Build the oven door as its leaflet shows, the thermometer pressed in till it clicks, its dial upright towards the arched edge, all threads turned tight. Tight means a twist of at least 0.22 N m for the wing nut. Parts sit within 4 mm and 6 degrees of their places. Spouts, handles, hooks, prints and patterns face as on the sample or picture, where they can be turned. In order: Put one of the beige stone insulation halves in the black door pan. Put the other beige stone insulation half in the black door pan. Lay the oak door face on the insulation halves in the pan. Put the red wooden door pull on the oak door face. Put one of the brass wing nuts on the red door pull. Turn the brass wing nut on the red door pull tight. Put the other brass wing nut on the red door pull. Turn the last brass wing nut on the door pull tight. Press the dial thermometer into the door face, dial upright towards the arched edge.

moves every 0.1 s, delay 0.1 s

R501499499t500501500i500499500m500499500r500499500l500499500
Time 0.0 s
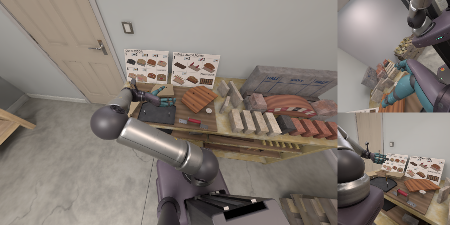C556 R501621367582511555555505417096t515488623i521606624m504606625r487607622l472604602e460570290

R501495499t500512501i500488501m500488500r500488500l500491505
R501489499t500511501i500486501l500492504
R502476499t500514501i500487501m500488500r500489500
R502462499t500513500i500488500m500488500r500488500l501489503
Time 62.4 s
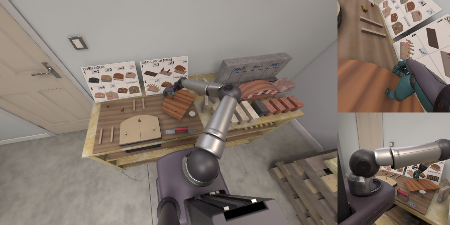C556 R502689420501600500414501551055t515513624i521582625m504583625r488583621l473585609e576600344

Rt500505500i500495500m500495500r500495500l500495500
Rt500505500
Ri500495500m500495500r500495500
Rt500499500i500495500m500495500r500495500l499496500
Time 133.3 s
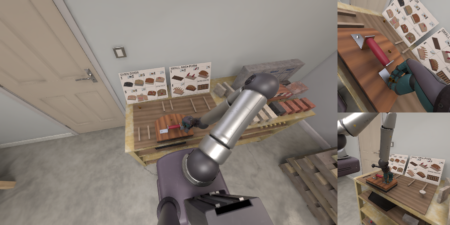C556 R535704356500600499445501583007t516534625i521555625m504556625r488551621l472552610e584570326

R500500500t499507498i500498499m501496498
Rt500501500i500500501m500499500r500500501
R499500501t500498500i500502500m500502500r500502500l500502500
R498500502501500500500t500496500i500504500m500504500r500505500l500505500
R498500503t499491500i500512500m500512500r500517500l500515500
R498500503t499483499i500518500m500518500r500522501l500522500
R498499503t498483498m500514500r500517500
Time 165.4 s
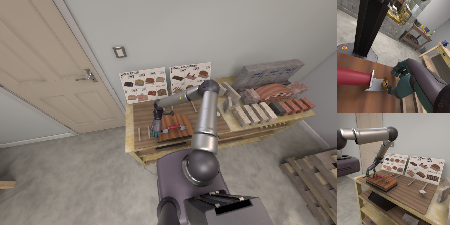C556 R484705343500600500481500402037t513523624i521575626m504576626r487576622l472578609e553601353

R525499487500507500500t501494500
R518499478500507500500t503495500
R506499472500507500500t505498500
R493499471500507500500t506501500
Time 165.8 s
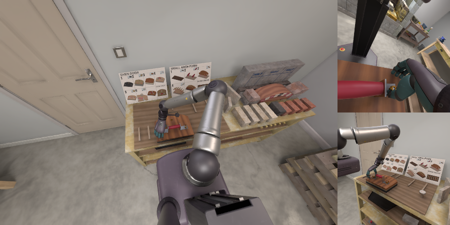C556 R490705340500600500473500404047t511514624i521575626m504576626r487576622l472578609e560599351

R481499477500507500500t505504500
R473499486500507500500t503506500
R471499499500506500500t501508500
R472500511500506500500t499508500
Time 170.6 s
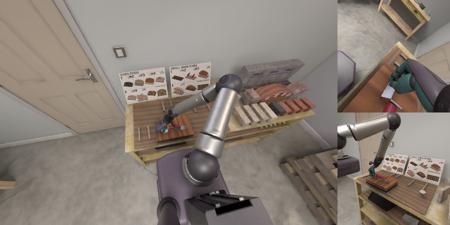C556 R489704342508600502405508469001t515539624i521551626m503558625r487554622l472550609e568585344

R500499501500512500500
R500499501500510500500
R500499501501509499500
R500499501501508499500
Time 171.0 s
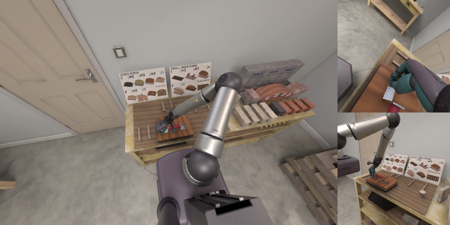C556 R488704342508600501402508481001t514538624i521550625m503558625r487554622l472550609e567583344

R500499501501508499500
R500499501500508500500i498477488
R500499501500508500500
R500499501500508500500
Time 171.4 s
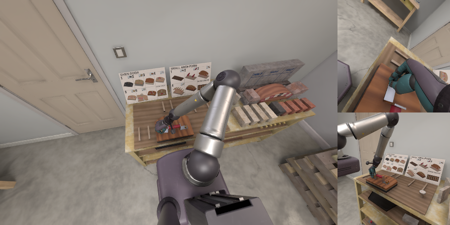C556 R488704342508600500401508488001t514538624i521550625m503558625r487554622l472550609e564580344

R500500501501508499500
R500499501501508499500
R500499501501508499500t507538479i498478489
R500499501500508499500
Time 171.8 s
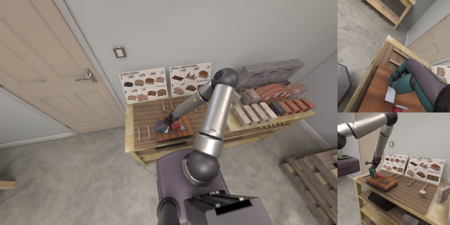C556 R487704342508600500400508496001t514538624i521549625m503558625r487555622l472550609e561578344

R500499501500508500500
R500499501500508500500
R500499501500508500500t508539478i498479489
R500499501500508499500
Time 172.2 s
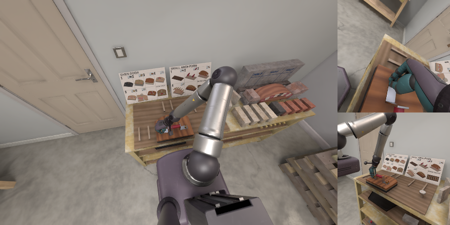C556 R487704342508600499400508503001t514538624i521549625m503558625r487555622l472550609e559576344

R500500501500511499500e478487500
R500500501501515499500
R499499501501518500500
R499500501500521500500
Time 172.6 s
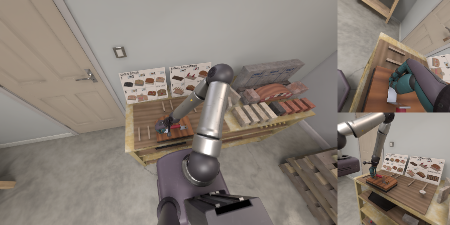C556 R487704342508600498401508514001t514537624i521549625m503558625r487555622l472550609e554573344

R499499501500520500500e461485497
R500499501500516499500
R500500501500512499500t510540477i498482490
R500500501500510499500
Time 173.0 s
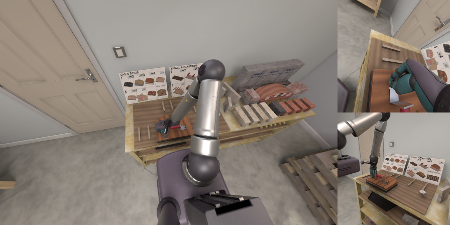C556 R486703342508600497406508532001t513537624i521547625m503558626r487557622l472550609e543569344

R501499499500499500500
Ri498486493r501491496
Rt511540477i499492496r501490495
hold
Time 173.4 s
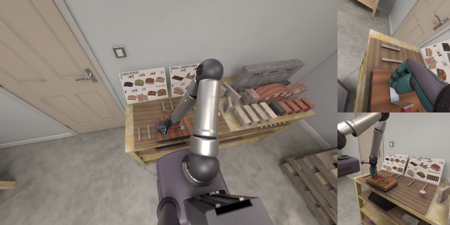C556 R486703342507600497406508533000t513538624i521542622m503559626r487557622l472550609e541568344

hold
Rt510532484i500492496m502489495r502493497
R501498502t505513496i500497499m500496499r501497499
Rt501499500i501500500m499502500r500501500l500501500
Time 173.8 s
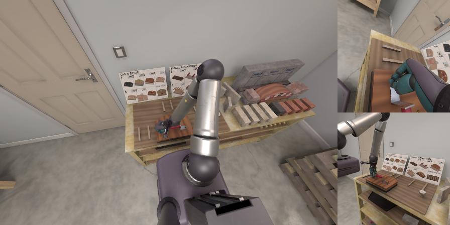C556 R486703341507600497406508532000t510538623i519543623m503558625r487556622l472550609e542568344

R501496503t502497500i501503500m499505500r499503500l500503500
R501495502t501495500i501509502m499507500r499505500l499505500
R501494501t502487500i500525501m500514500r500510499l500518500
R501491501t503489500i501530500m501508500r501510500
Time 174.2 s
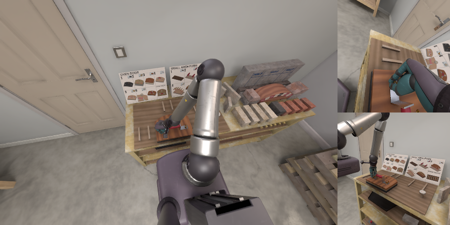C556 R486703342508600496406508533006t512533624i520544623m502564626r486561622l471554609e542568343

R500488502t503493501i501533498m501503500l501510500
R500485499t502499500i501512500m501498500r501502500l501505500
R500484498i500498502
R501486498
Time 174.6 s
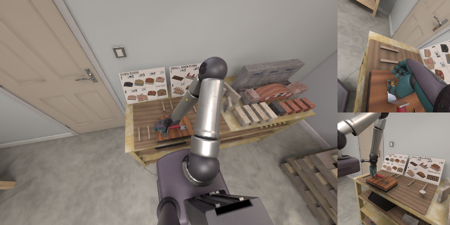C556 R486699342508600497406508533033t515525624i521575624m503569626r487569622l472569609e543565341

R501489499i500495501
hold
hold
hold
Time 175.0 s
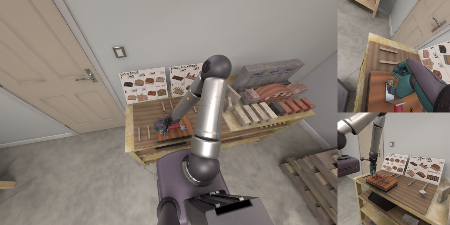C556 R486696342508600497406508533029t515525624i521569625m504569626r487569621l472570609e544561339

hold
hold
hold
R500500499
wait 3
R505487501t500493501i500506500m500507500r500507500l500507500
R510474503t500483501i500517500m500517500r500516500l501515500
R520458507i500515500r500516500
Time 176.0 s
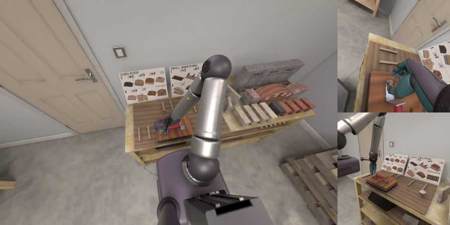C556 R486695342508600497406508532031t515524624i521570625m504570626r487570621l472572609e545561338

R530449509500500501500r500510500
R540447513l500503500
R547449516501500501500i500501500l499503500
R553454518501500501500
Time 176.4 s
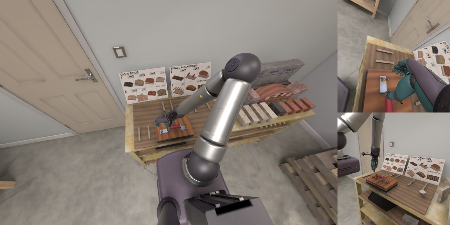C556 R494681345507600497406508533062t515508625i521585625m504585626r487586622l473586609e563554326

R557459520
R561464521500500501500e574528441
R563469522500500502500
R565475523
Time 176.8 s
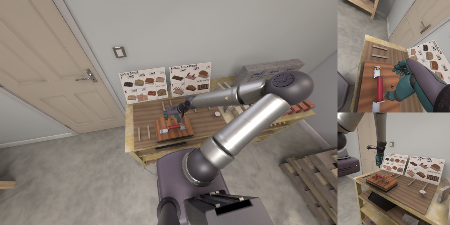C556 R510668351506600498406507532063t515508625i521585625m504586626r487586622l472588609e588557307

R567479523501500501500
R567484523501500501500e538537461
R567488523e533539468
R568493524500500501500e528538475
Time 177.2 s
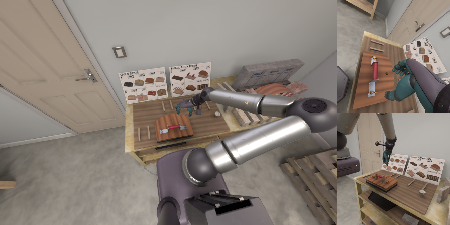C556 R531661359504600498405505532063t515508625i521585625m504586626r487586622l472588609e604568292

R569497524500500501500e520532482
R568502524500500501500
R567506523501500501500
R567510523501500501500
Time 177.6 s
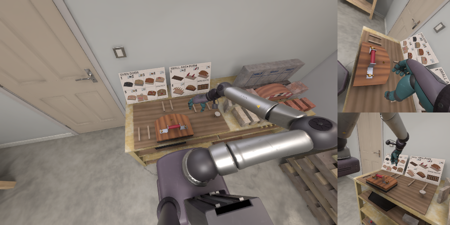C556 R552659367503600499405503532063t515508625i521585625m504586626r487586622l472588609e611579285

R566514523
R565519523500500501500
R563523523
R561528522500500501500
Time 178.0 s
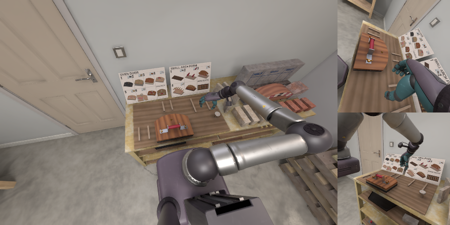C556 R573663374501600500405501532063t515508625i521585625m504586626r487586622l472588609e615588285

R559532521
R556538519501500500500
R553543518
R547549516501500500500
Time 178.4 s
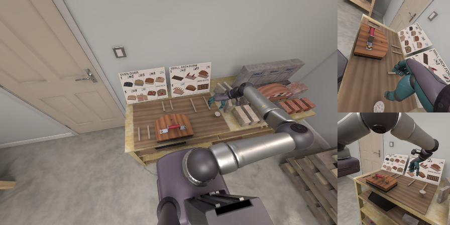C556 R592673381500600499405500532063t515508625i521585625m504586626r487586622l472588609e616599291

R541553514
R530550510
R521542506
R512529503
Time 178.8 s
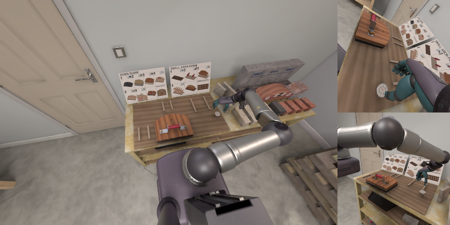C556 R606689386499600500405499532063t515508625i521585625m504586626r487586622l472588609e614612299

R507517501
R503508500
hold
hold
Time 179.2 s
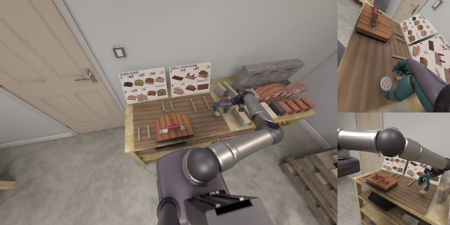C556 R610696387499600500405499532063t515508625i521585625m504586626r487586622l472588609e613617302

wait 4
R498498499
hold
hold
hold
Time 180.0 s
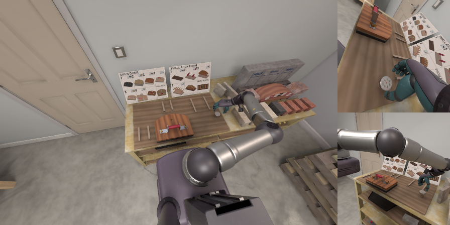C556 R610697388500600500405500532063t515508625i521585625m504586626r487586622l472588609e613617302

R499502499
R499506499
R498513499
R498519499500499499500
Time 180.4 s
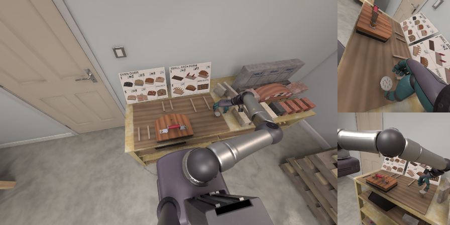C556 R609698388500600500405500532063t515508625i521585625m504586626r487586622l472588609e613618302

R499523499
R500523499
R500520499
R499515499
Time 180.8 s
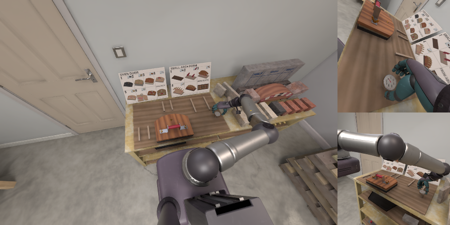C556 R609705388500600500405500532063t515508625i521585625m504586626r487586622l472588609e612621303

R499508499
hold
hold
Rt500503500i500495500m500495500r500495500l500495500
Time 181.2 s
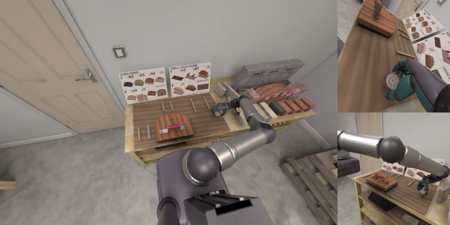C556 R609708388500600500405500531063t515508625i521585625m504586626r487586622l472588609e612624304

hold
Rm500495500r500495500l500496500
Rt500503500i500495500m500494500r500495500l500496500
Ri500495500m500494500r500495500l500496500
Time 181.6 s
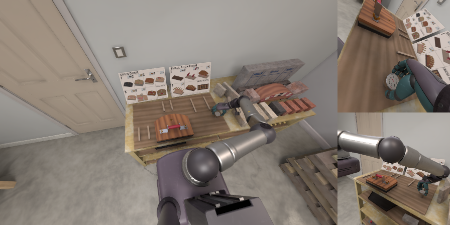C556 R609708388500600500405500531055t515511625i521580625m504580626r487580622l472583609e612624304

Rt500503500i500495500m500494500r500495500l500496500
Rt500504500i500495500m500494500r500495500l500496500
Rt500504500i500495500m500494500r500495500l500496500
Rt500500499i500498500m500499500r500495500l500496500
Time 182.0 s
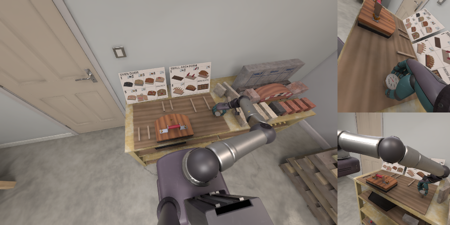C556 R609708388500600500405500531046t515513625i521574626m504574626r487574622l472577609e612624304

Rt501515497i500493498m501496498r500495500l500494500
Rt502532492i500485496m501492496
Rt504543486i499478493m501487495
Rt503540487i499478494
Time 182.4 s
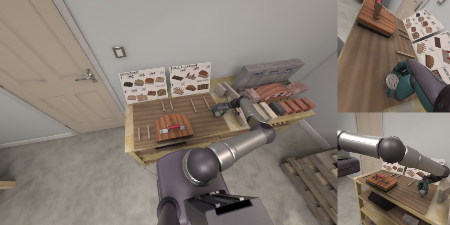C556 R609708388500600500405500531042t515517624i521574625m504574625r487568622l472571609e612624304

R499499499t503541486i499475493m500484495r500498500l500497500
hold
Rr500498500
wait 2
R499495499
R499490499
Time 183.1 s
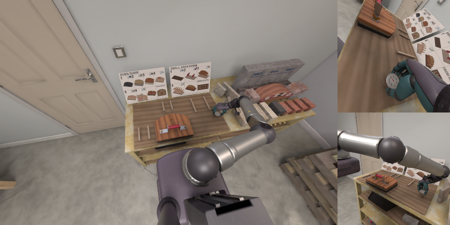C556 R609708388500600500405500531041t515518624i522574625m503574625r487566622l472568609e612624304

R499482499
R500475499
R500471499
R498470498
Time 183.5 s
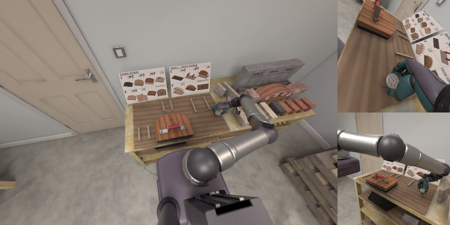C556 R609704388500600500405500531041t515518624i522574625m503574625r487566622l472568609e612621303

R489476497
R478483496
R460488494
R446490492
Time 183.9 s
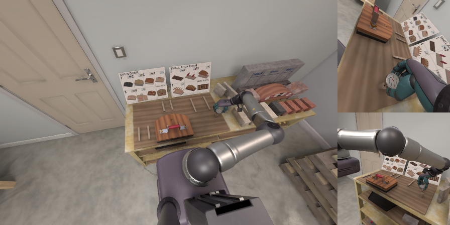C556 R607696387500600500405500531041t515518624i522574625m503574625r487566622l472568609e614616301

R434491489500500501500
R428492489
R426493488500499501500
R425494488e499487501
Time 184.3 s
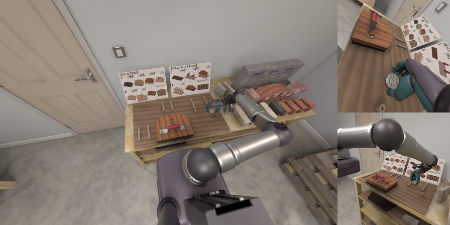C556 R589693385500600500405500531041t515518624i522574625m503574625r487566622l472568609e615611297

R424495488
R424495488
R425496489
R425497488
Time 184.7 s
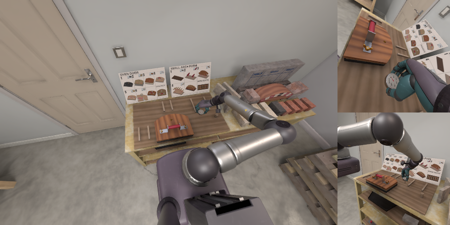C556 R565692382500600500405500531041t515518624i522574625m503574625r487566622l472568609e614606299

R425498488500499501500
R424499488
R424499488
R425500488
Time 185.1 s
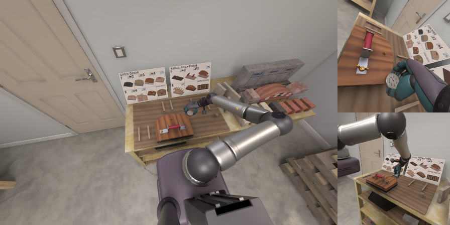C556 R542692379500600500405500530041t515518624i522574625m503574625r487566622l472568609e610601307

R426501489
R430503489t504540486m502484495
R442504490
R457505492
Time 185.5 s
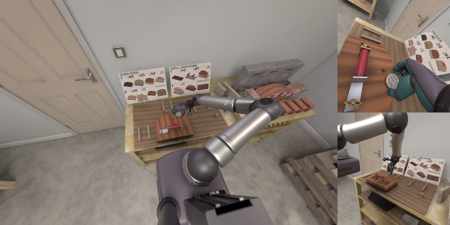C556 R519692376500600500405500530041t515518624i522574625m503574625r487566622l472568609e601594320

R473505494
R484505497
R492504498
hold
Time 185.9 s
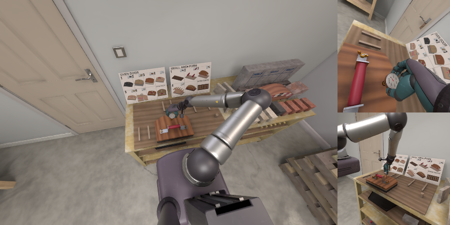C556 R507694374499600500405500530041t515518624i522574625m505574625r487566622l472568609e593590328

R499501499
hold
hold
Rt505540486
hold
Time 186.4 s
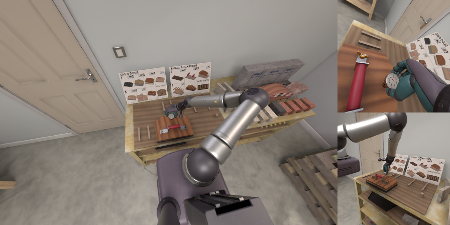C556 R506695374499600500405499530041t515518624i522574625m505574625r487566622l472568609e593591329

R501500500
hold
hold
hold
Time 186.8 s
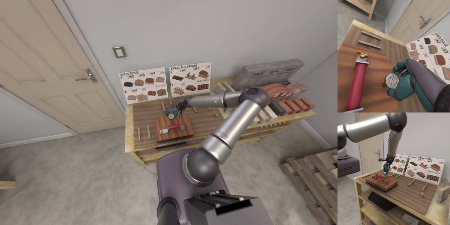C556 R507695374499600500405499530041t516518624i522574625m505574625r487566622l472568609e593591329

hold
R500500499
R500501499501499500500
R500503499
R501505499
R501506500
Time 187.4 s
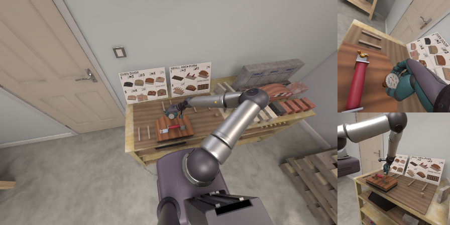C556 R507696374499600500404499529041t516518624i522574625m505574625r487566622l472568609e593592329

R500507499
R500507499
R499507499
R500506499
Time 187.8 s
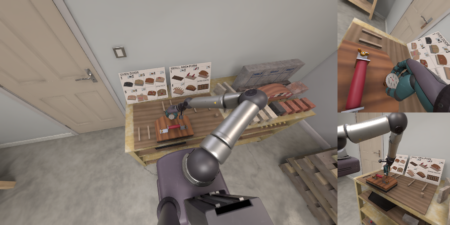C556 R507698374499600501404499529041t516518624i522574625m505574625r487566622l472568609e593593329

R500506499
R500505499
R500504499
hold
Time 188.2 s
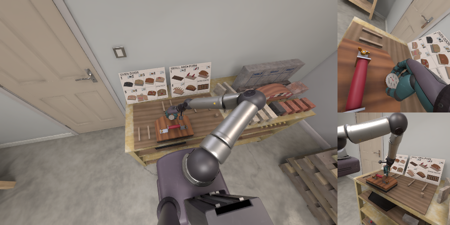C556 R507700374499600500404499529041t516517624i522574625m505574625r487566622l472568609e593595330

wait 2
R500502499
R500503499
R500505499
R500507499
R500509499
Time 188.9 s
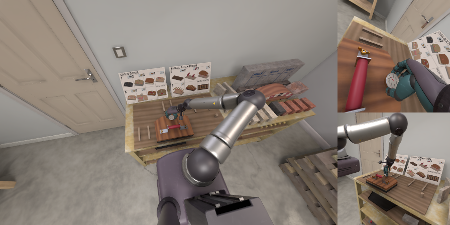C556 R507701374499600501404499529041t516517624i522574625m505574625r487566622l472568609e592595331

R501510499
R500509500
R500509499
R500510499
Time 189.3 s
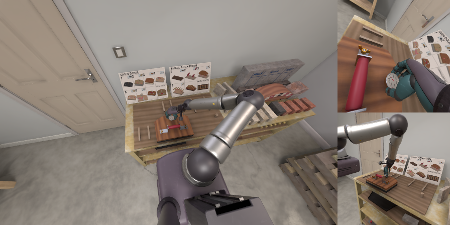C556 R507702374499600501404499529041t517517624i522574625m505574625r487566622l472568609e592596331

R500512499
R500513499t502541486i498476493m500485496
R500515499
R501516499
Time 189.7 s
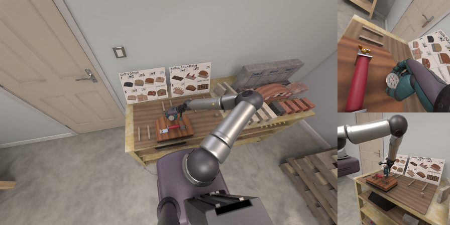C556 R506703375499600501404499529041t517517624i521574625m504573625r487566622l472568609e592597332

R501517499
R501514499
hold
hold
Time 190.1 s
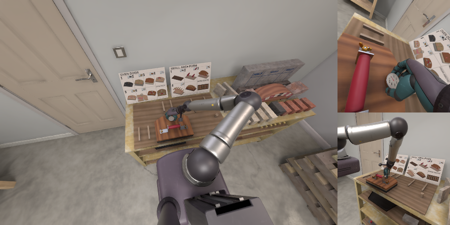C556 R507706374499600501404499529041t517517624i521574625m504573625r487566622l472568609e592599332

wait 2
R501504499
R501502499
R501501499
R501500499
R501499499
hold
